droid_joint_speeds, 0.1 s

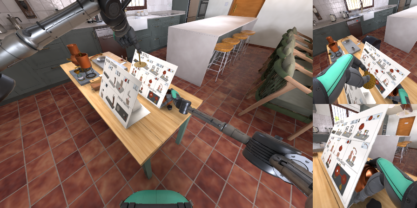R joints 54 26 -66 68 -10 -23 111, 700 -67 788, 44 53 -72, 90 -29 33, 96, tips 15 -14 122, 21 107 124, 4 107 125, -13 109 121, -28 105 102. L joints 101 34 -73 88 58 -78 89, 653 83 1126, 23 -41 -88, -88 -47 -2, 4, tips 16 -33 124, 16 -59 126, 7 -45 63, -10 -43 56, -22 -42 51. Torso joints 238. Base. Head 0 38. Camera 143 0 1291, 70 0 -71, 0 -100 0

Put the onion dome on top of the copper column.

[0.00, 0.00, 0.00, -0.01, 0.00, 0.00, 0.00, 0.08, 0.000, 0.018, 0.011, 0.002, 0.028, -0.014, 0.000, -0.026, 0.003, 0.000, -0.034, 0.003, 0.000, 0.000, 0.000, 0.00, 0.00, 0.00, -0.01, 0.00, 0.00, 0.00, 1.00, 0.000, 0.000, 0.000, 0.000, 0.000, 0.000, 0.000, 0.000, 0.000, 0.000, 0.000, 0.000, 0.000, 0.000, 0.000, 0.000, 0.000, 0.000, 0.00, 0.00, 0.00]
